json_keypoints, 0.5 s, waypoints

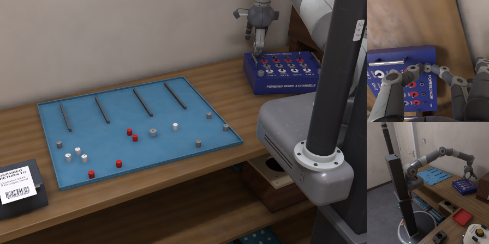R 779 -172 891, 0 0 -100, 92 -39 0, 14, tips 0 -20 175, 30 114 165, 0 17 177, -30 114 165. Base. Camera -567 600 1549, 79 -28 -55, -33 -94 0
{"arm": {"points": [778.2, -172.5, 1011.4, 763.3, -165.6, 891.4, 794.2, -178.6, 891.5], "thumb": [0.0, -20.2, 174.7], "index": [30.3, 114.2, 165.1], "middle": [0.0, 16.7, 177.1], "ring": [-30.3, 114.1, 165.2]}, "base": [0.0, 0.0, 0.000]}

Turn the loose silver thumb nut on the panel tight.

{"arm": {"points": [777.6, -171.7, 1012.6, 770.0, -165.8, 892.6, 786.5, -177.0, 892.7], "thumb": [0.0, 8.6, 160.2], "index": [30.3, 98.7, 174.5], "middle": [0.0, -26.5, 150.9], "ring": [-30.3, 98.6, 174.5]}, "base": [0.1, 0.0, 0.001]}
